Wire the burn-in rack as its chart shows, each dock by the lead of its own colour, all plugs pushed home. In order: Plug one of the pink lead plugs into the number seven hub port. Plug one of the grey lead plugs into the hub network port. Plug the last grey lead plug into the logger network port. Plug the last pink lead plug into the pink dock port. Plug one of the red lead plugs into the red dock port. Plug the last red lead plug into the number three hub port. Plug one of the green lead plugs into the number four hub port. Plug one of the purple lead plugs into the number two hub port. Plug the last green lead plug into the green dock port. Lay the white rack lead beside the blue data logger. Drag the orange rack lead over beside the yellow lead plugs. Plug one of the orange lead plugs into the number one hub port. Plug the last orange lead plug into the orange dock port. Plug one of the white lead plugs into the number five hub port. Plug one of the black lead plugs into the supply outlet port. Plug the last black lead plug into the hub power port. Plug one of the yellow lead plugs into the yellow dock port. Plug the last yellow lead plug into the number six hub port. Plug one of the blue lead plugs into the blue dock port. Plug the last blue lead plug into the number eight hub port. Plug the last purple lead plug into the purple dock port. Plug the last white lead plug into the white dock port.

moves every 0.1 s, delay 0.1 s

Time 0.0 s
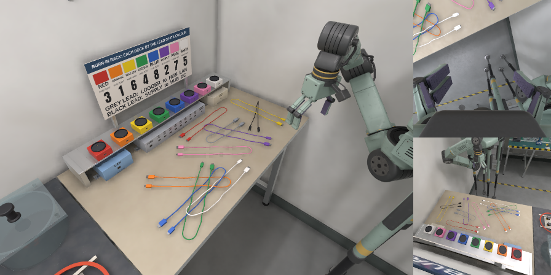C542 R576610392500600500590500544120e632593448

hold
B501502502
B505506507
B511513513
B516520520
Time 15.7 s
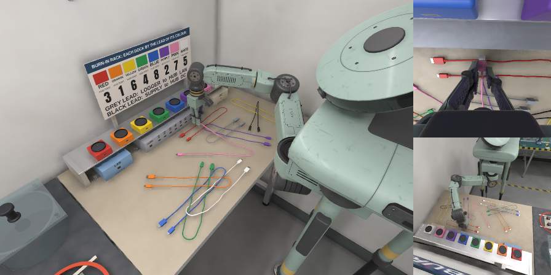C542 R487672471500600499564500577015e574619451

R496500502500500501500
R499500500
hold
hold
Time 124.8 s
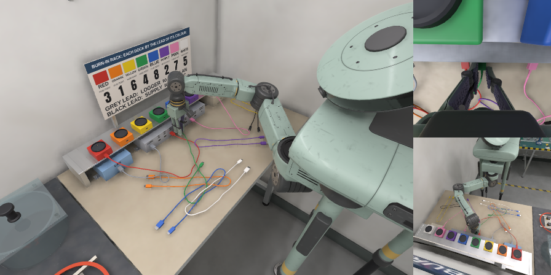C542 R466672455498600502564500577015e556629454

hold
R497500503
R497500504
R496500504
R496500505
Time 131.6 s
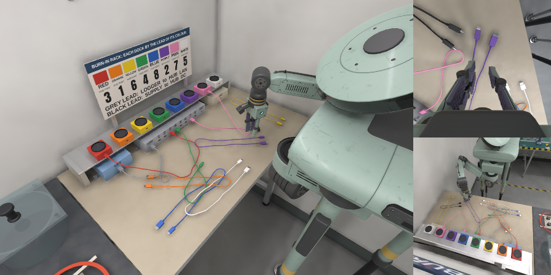C542 R547663441499600500535500406028e633614416

R519503497500518499500
R519508498500518500500
R519514498500517500500
R514518498500511500500
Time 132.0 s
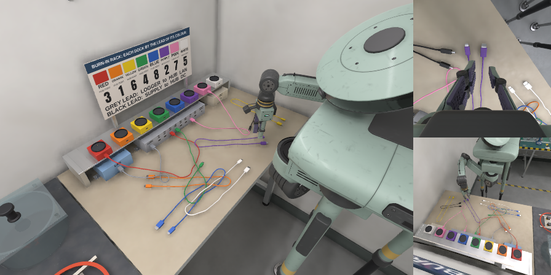C542 R556666440500600500505500400028e638613406

R506518498
R501512499
hold
hold
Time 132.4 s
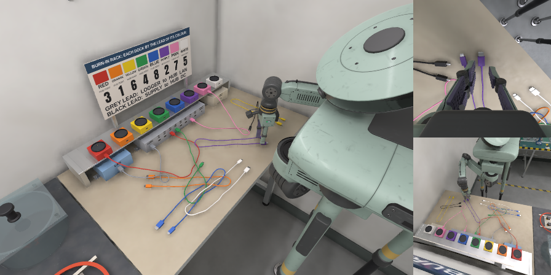C542 R558672439500600500499500400028e641616403

hold
R500500500
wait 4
R500502500500499500500
R499505500500498500500
R499507501500498500500
R499508501500498500500
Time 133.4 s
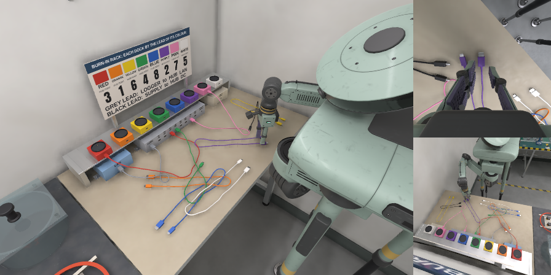C542 R558673439500600500501500400028e641616403

R499509501500498500500
R500509500
R500507500e500499499
R500504500
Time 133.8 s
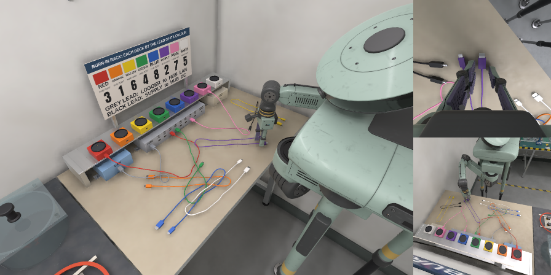C542 R558676440500600500503500400028e641618405

R500502500
hold
hold
hold
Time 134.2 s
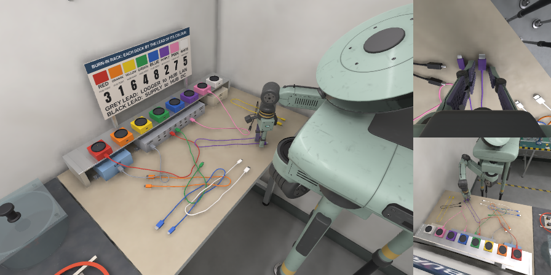C542 R558677440500600500503500400028e641617404

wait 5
R500500500500500500480
hold
hold
hold
hold
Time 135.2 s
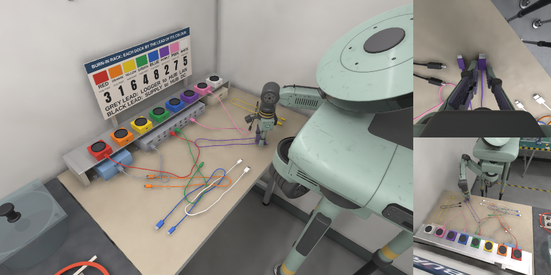C542 R558677440500600500503500400016e641617404

hold
hold
hold
hold
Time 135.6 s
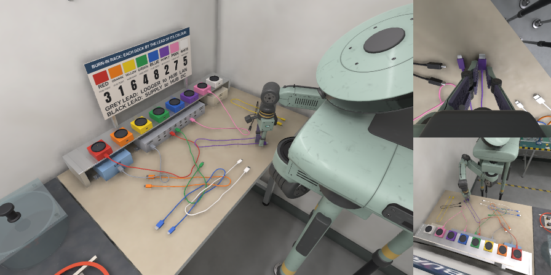C542 R558677440500600500503500400015e641617404

hold
R500492500
R498482501500499500500
R493475503500495500500
R488474505500490500500
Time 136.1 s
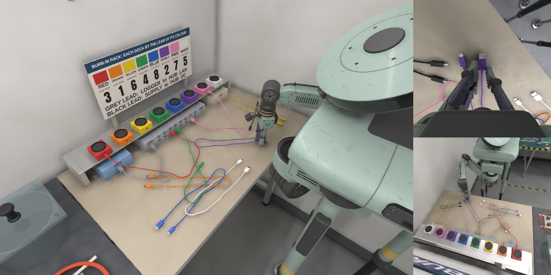C542 R558675440500600500503500400015e641616404

R484479507500485500500
R482487508500482500500
R481492509500482500500
R482494509500482500500
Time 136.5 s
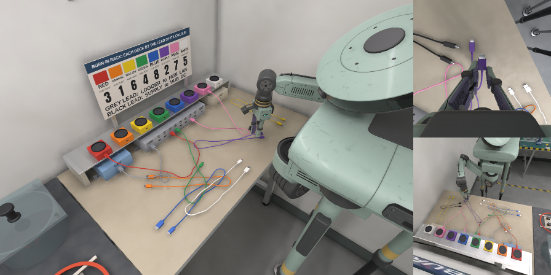C542 R552665442500600500523500403015e636614411

R482496508500482500500
R481497508500481500500
R481496508500482500500e483499519
R481496508500482500500
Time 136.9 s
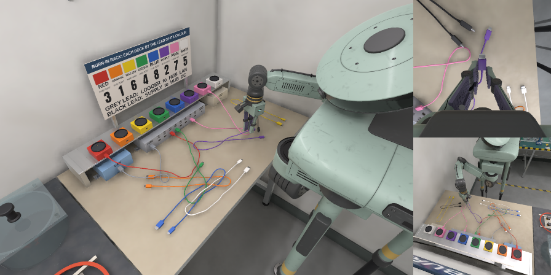C542 R545663446500600500545500411015e629615421

R481495507501482500500
R480496506501482500500
R480496504500482500500
R480497502500482500500
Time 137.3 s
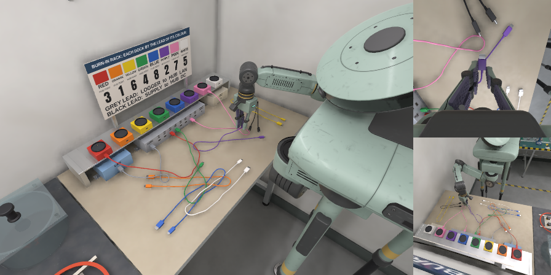C542 R536661449500600500569500428015e622616428

R479498500500482500500
R478498498500482501500
R475498496500482501500e479500514
R474499494500482500500
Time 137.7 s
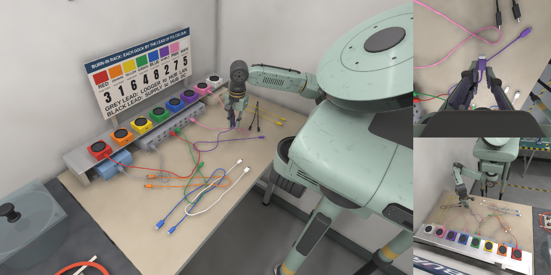C542 R527660449500600500586500449015e614617436

R473501492500482500500
R472501492500481500500
R473500492500482500500
R475499492500482501500
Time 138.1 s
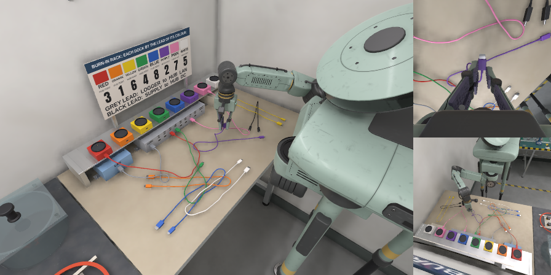C542 R515660447501600500597499474015e603617442

R475498492500482501500
R475498493500482500500e475499508
R474499492500482500500
R473499491500482501500
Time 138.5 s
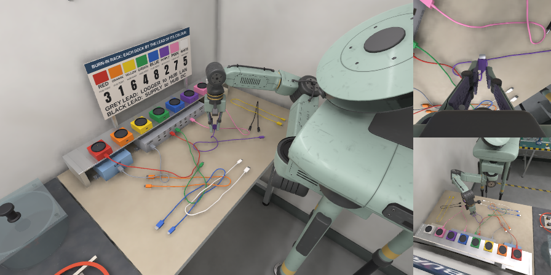C542 R506659444500600500600500497015e592618447

R473499492500482501500
R473499492500482500500
R473500492500482500500
R473502492501482501500
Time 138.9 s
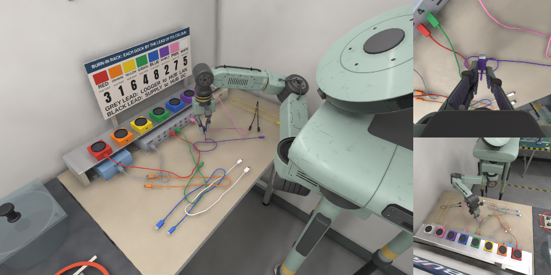C542 R493659440501600499596500527015e580619450

R473504492501482501500e473502503
R472507492500482500500
R471509492500482500500
R469511492500482501500
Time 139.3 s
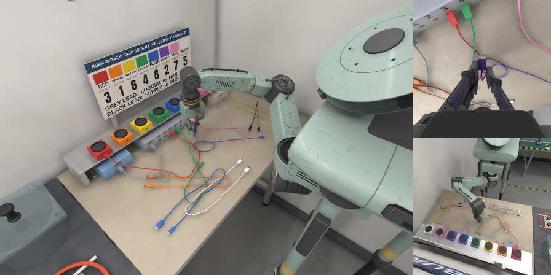C542 R481660437501600500586500551015e568620452

R467513494500482501500
R466516497500483500500e468508499
R469520504500487500500
R474522510500492501500
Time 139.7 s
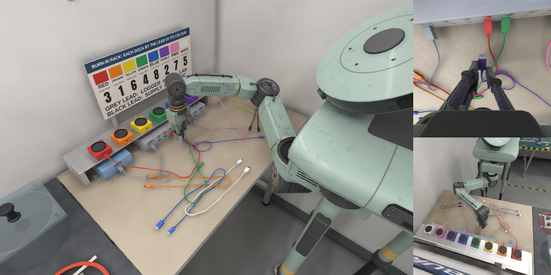C542 R468666435501600500570500571015e554624452

R480516513
R485508511
R491501507501500501500
R495500504
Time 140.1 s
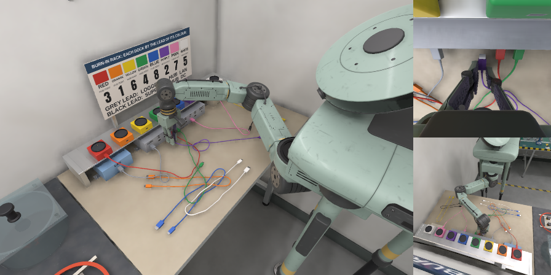C542 R459673439501600499565500576015e546628452

R497500503
R498500503
R499500502
hold
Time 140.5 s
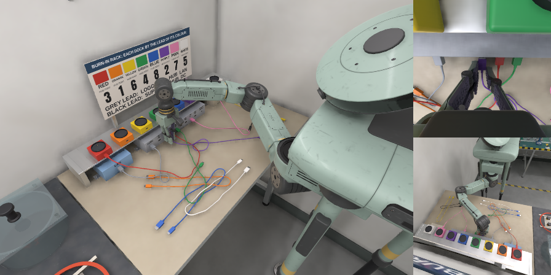C542 R457673441500600500565500576015e545628452

hold
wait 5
R498500500
R496499501
hold
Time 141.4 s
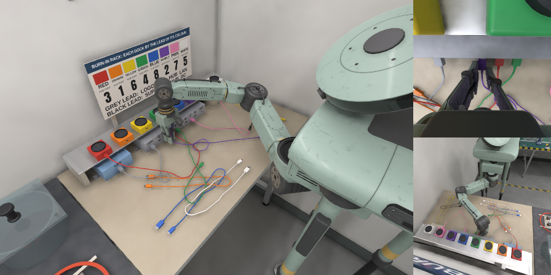C542 R456673441500600500565500576015e545628452

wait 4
R500500500
hold
hold
hold
R500500501
hold
R499500501e500496499
R498500501
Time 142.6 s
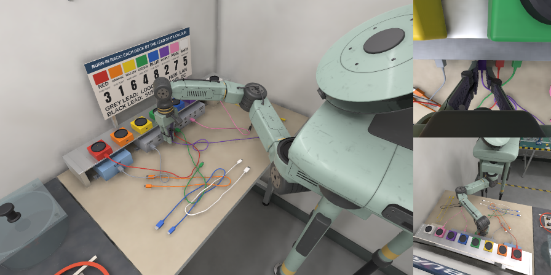C542 R456672441500600500564500576015e544628451

R498500502
hold
R498500502
hold
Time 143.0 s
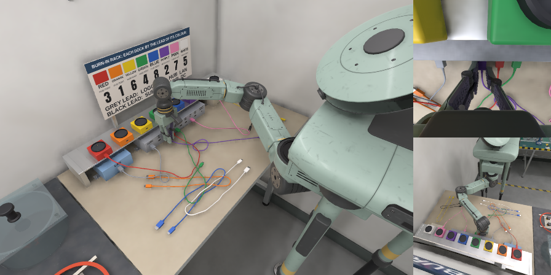C542 R456672441500600500564500576015e544627451

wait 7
R498500501
R497500502
R496500502
R495500503
